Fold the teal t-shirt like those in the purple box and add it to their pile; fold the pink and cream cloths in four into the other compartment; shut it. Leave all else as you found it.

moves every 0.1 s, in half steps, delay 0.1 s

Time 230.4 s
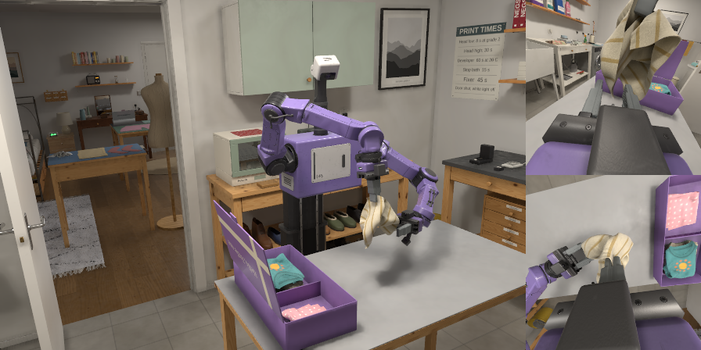C515 R590615573507598484410500457003e511539614 L605645576427495432432500573038e676636691

hold
hold
hold
L497500499500500500482
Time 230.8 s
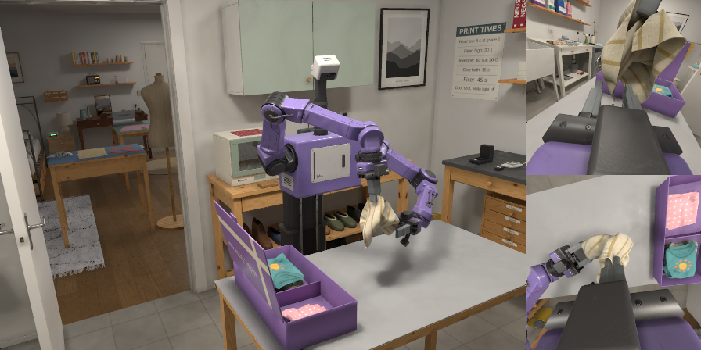C515 R590615573507598484410500457003e511539614 L604645576427495432432500573038e676636690

L497500499500500500462
hold
L499500498
hold
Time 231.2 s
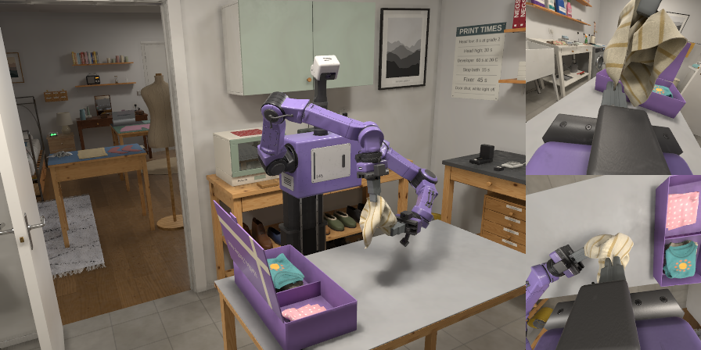C515 R590615573507598484410500457003e511539614 L604645575427495432431500573002e676636690

hold
hold
hold
hold
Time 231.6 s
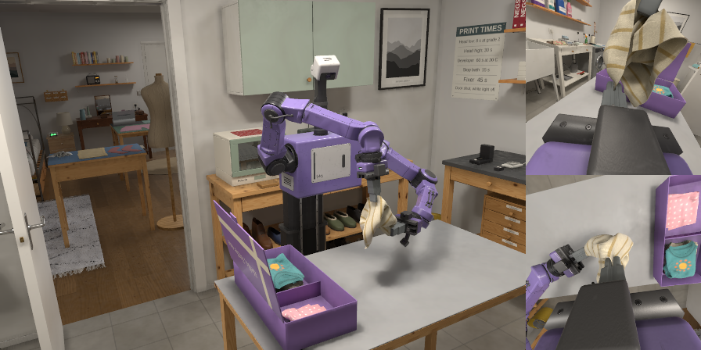C515 R590615573507598484410500457003e511539614 L604645575427495432431500573002e676636690

hold
hold
hold
hold
hold
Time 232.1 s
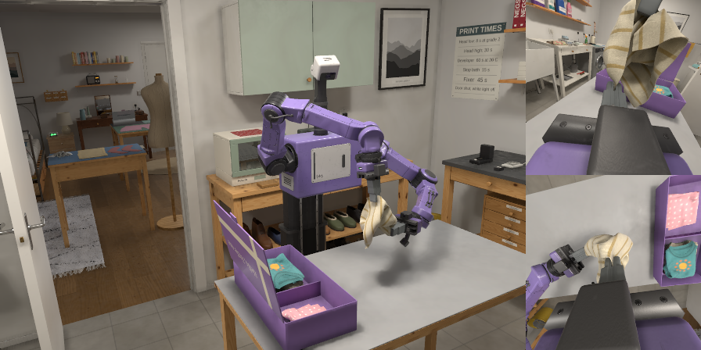C515 R590615573507598484410500457003e511539614 L604645575427495432432500573002e676636690

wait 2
R499500503500488500500 L503498503505510491500
R499502507500476500500 L508496508511518484500
R499504507502466499500 L513492510514526478500
R498506510503462501500 L516492512517530475500
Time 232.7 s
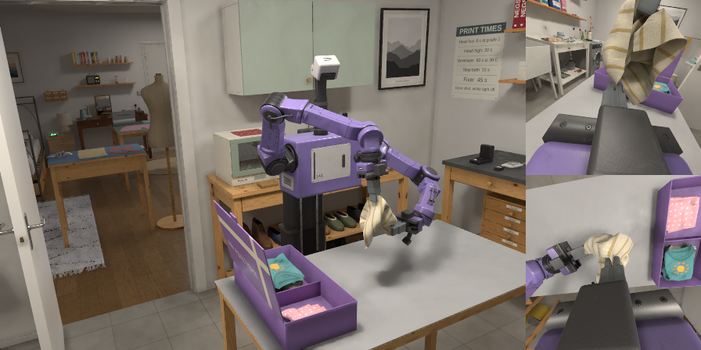C515 R590615573509598485415500448003e510539612 L605644576422501437437501578002e679630687

R497506508503460501500 L519490513517532475500
R498506510501460502500 L520488515517532475500
R498508510501460502500 L519488518517532475500
R498508510501460502500 L519486518518532472500
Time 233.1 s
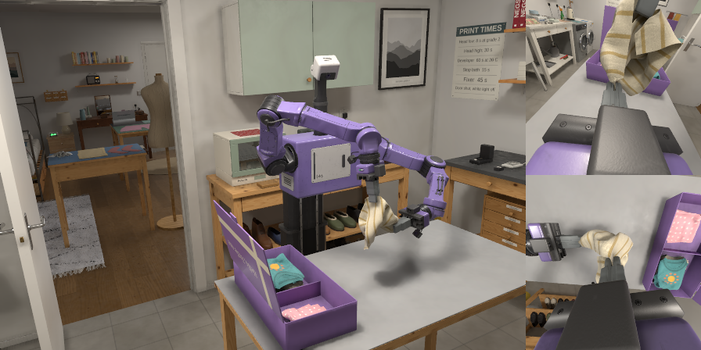C515 R589616575511599488428500431003e507541610 L608643578414517452451501587002e682617683

R498506510501458502500e483522477 L522486519518524468500
R497506508501458502500 L522484519519516463500
R498506510501458502500 L523484523520508461500
R498506510501460502500 L522482525519504459500
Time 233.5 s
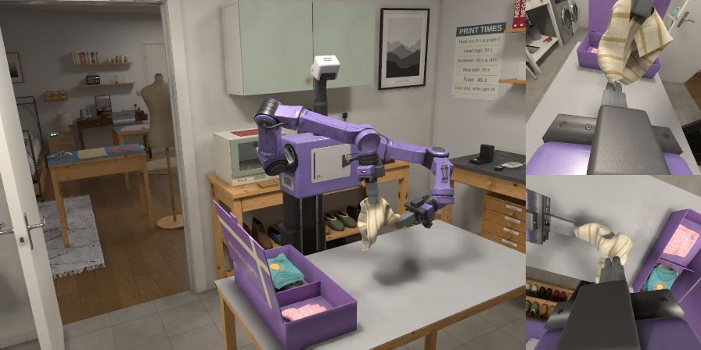C515 R589618576512599492448500415003e504545606 L611640582416540464461500592002e683605680

R498508510501460502500 L524480529520504456500
R498508510503460501500 L524478529520504456500
R498508510503458501500 L524478529520504456500
R498508510501458502500 L519478529519502459500
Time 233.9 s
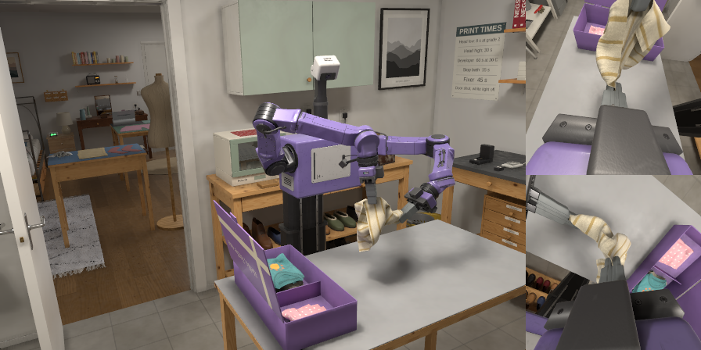C515 R589619578513599495465500406003e503547604 L615637586426560470463500593002e684592680

R497508508500458500500 L518478527519500459500
R498508510498460501500e492520482 L516478526517498460500e485436496
R499508512499460503500 L515478524518498461500
R498508510499460503500 L515478524518498461500
